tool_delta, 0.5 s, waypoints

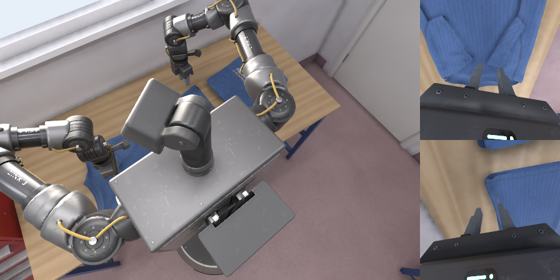R -138 919 726, 3 100 -3, 62 -4 -79, 36. L -377 882 277, 0 100 0, 32 0 -95, 32. Base. Camera 1021, -2 91 41, 100 2 0

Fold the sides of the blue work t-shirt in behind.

R526507556496499513500 L523554571500500542497 B500500500
